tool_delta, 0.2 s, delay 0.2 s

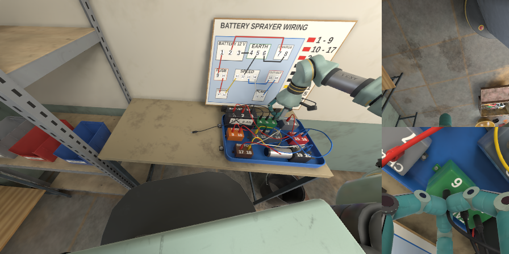R 422 451 448, -1 100 1, -98 0 -18, 1, tips 0 -7 131, 9 4 133, -8 4 133. L -411 206 51, 0 100 0, 99 0 17, 142, tips 0 82 147, 71 -41 147, -71 -41 147. Base. Head -10 50. Camera 531, 0 77 64, 100 0 0

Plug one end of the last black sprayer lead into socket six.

R501497513500501500501t500511491i481491484m519490484 L501501500500500500500 B500500500
